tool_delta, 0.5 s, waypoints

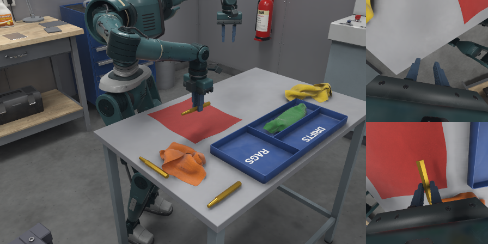R 46 567 1116, 0 100 0, 66 1 -75, 16. L 204 433 1541, 1 100 -1, -100 1 9, 34. Base. Camera 665, -1 49 87, 100 2 0

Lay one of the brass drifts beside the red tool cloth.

R558409534501501500484 L500500500 B500500500
